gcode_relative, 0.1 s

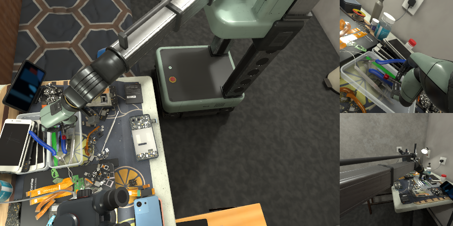R 737 540 31, 5 1 -100, 99 15 5, 0, tips 18 35 107, 19 56 108, 6 44 67, -10 42 59. Camera 540 828 725, -20 -40 -90, -97 17 14

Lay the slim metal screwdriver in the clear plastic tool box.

G91 G1 X0.0 Y-0.1 Z-2.0 A0.0 B0.0 C0.0 S0.3
